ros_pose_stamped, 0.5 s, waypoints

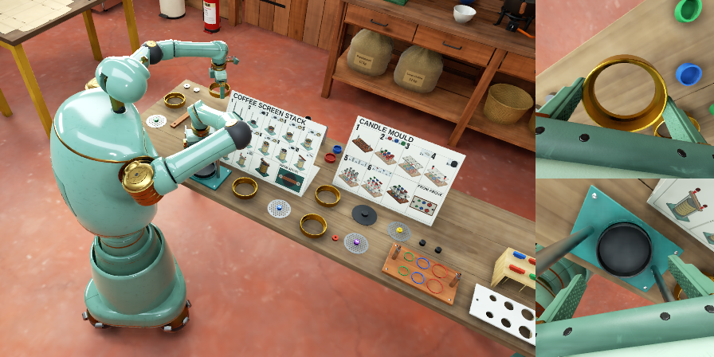R 375 27 107, 0 0 -100, 98 -22 0, 110. L 622 410 94, 1 1 -100, -21 -98 -1, 98. Base. Camera -44 -1111 1290, 37 57 -74, 87 -48 7
right_pose: {position: {x: 0.3747, y: 0.0271, z: 0.1066}, orientation: {x: 0.780, y: 0.626, z: 0.002, w: 0.002}}
right_gripper: {position: 0.1100}
left_pose: {position: {x: 0.6218, y: 0.4096, z: 0.0945}, orientation: {x: -0.995, y: 0.103, z: -0.006, w: 0.006}}
left_gripper: {position: 0.0984}
base: {forward: 0.0000, left: 0.0000, turn_left: 0.000}

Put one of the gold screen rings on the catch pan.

right_pose: {position: {x: 0.3757, y: 0.0164, z: 0.2308}, orientation: {x: 0.782, y: 0.623, z: 0.001, w: 0.001}}
left_pose: {position: {x: 0.5795, y: 0.3509, z: 0.1892}, orientation: {x: -0.991, y: 0.134, z: -0.004, w: 0.007}}
left_gripper: {position: 0.0884}
base: {forward: 0.0000, left: 0.0001, turn_left: 0.000}
